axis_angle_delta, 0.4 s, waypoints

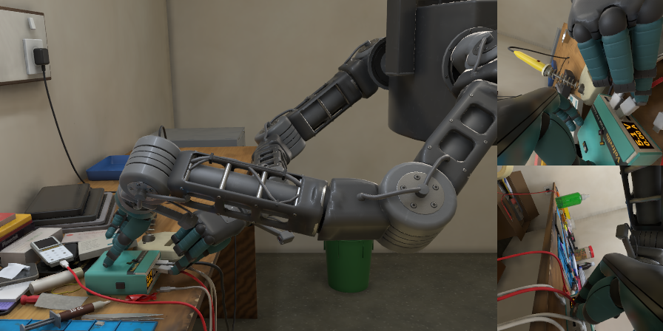R 590 207 791, 76 -3 -65, 39 82 42, 0, tips 16 40 125, 18 51 126, 6 44 65, -10 42 58. L 687 173 817, 55 -18 -82, 24 97 -5, 55, tips 14 -12 124, 21 -82 125, 4 -82 125, -12 -82 122. Camera 598 1006 1133, -16 -96 -22, -98 17 -3

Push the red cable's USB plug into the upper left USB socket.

right position: -0.5 -0.5 -0.4; rotation: 0.33 -0.14 0.93 4.3; thumb: 0.0 1.1 -0.4; index: 0.1 -1.1 -0.4; middle: 0.0 0.0 0.0; ring: 0.0 0.1 -0.1
left position: -1.0 0.1 -3.7; rotation: 0.87 0.48 -0.13 4.0; gripper: 4.0; thumb: 0.8 -0.4 0.0; index: 0.9 0.7 0.1; middle: 0.0 0.0 0.0; ring: 0.0 0.0 0.0
